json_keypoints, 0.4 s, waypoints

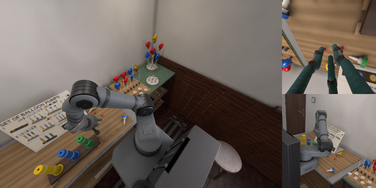R 461 147 108, 34 -26 -90, -62 66 -43, 30. Base. Camera -5 115 846, 45 -44 -78, -70 -71 0
{"arm": {"points": [419.7, 179.0, 216.6, 476.1, 130.8, 119.0, 445.0, 163.9, 97.6]}, "base": [0.0, 0.0, 0.000]}

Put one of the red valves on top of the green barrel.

{"arm": {"points": [544.6, 95.9, 202.3, 565.3, 81.0, 82.3, 524.8, 110.7, 82.2]}, "base": [0.0, 0.2, 0.000]}
